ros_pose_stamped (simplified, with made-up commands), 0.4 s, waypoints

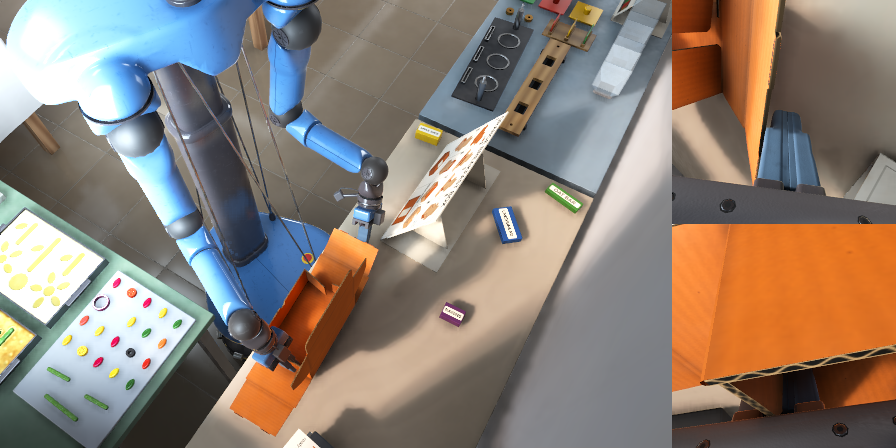R 498 -229 26, 43 19 -88, -28 96 7, 7. L 387 137 74, 32 -49 -81, -23 79 -57, 0. Base. Camera 897 -392 1507, -37 32 -87, 68 73 -2
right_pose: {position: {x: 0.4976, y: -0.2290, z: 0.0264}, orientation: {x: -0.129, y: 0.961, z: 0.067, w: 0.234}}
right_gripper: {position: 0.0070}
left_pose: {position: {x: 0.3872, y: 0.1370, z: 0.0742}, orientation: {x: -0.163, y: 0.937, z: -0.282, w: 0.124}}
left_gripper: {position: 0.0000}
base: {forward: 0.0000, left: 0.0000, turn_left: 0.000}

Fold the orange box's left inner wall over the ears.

right_pose: {position: {x: 0.4960, y: -0.2261, z: 0.0221}, orientation: {x: -0.138, y: 0.960, z: 0.037, w: 0.239}}
right_gripper: {position: 0.0000}
left_pose: {position: {x: 0.4040, y: 0.0850, z: 0.1111}, orientation: {x: -0.165, y: 0.930, z: -0.303, w: 0.127}}
left_gripper: {position: 0.0598}
base: {forward: 0.0001, left: 0.0000, turn_left: 0.000}
